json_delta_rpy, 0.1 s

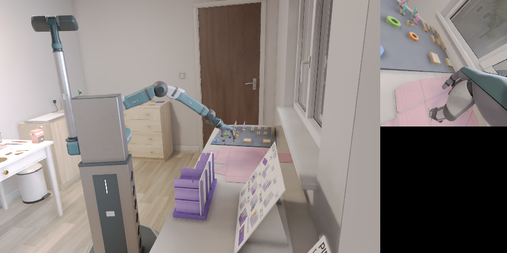R 194 -739 73, -10 -13 -99, 32 -94 9, 36, tips 15 11 124, 15 82 126, 7 43 74. Base. Camera -1470 -473 669, 96 0 -28, -2 -100 -5

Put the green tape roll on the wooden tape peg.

{"base": {"forward": 31.4, "left": -0.1, "turn_left": -0.5}}
